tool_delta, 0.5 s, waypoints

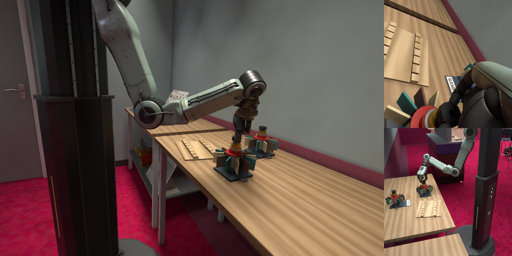R 201 225 723, 1 100 2, 23 -2 97, 20, tips 23 29 128, 23 83 130, 8 53 76, -13 51 68. Base. Camera 372, 1 24 97, 100 -6 0

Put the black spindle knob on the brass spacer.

R500500500500500563485t500506498i501492498m500500500r500500500 B500500500
